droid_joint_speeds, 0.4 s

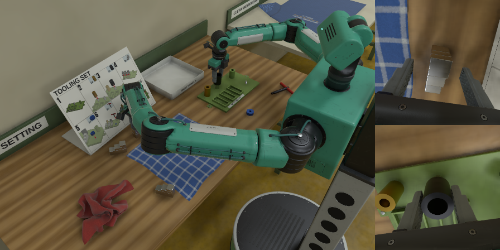R joints 85 41 -86 96 86 -91 59, 618 -207 73, 0 0 -100, -7 -100 0, 40. L joints 97 34 -112 72 101 -74 119, 718 269 31, 0 0 -100, 99 -12 0, 68. Torso joints 564. Base. Camera -62 946 1023, 43 -58 -69, -80 -60 -1

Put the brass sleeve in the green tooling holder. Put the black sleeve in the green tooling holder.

[-0.08, -0.01, -0.03, -0.01, -0.07, 0.08, 0.00, 0.73, -0.01, 0.00, -0.01, 0.00, 0.00, 0.01, 0.00, 0.39, 0.001, 0.000, 0.000, 0.000]
